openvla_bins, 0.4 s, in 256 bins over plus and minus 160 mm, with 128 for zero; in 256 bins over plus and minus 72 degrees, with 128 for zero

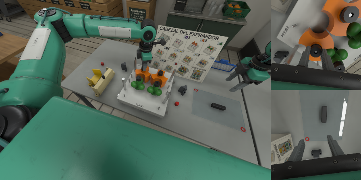R 483 -30 472, 0 54 84, -24 81 -53, 59. L 53 -143 580, 0 54 84, 12 83 -54, 28. Base. Camera 1382, 0 -54 -84

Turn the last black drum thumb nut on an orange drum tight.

128 128 128 128 128 128 137 128 128 128 128 168 189 0 128 128 128
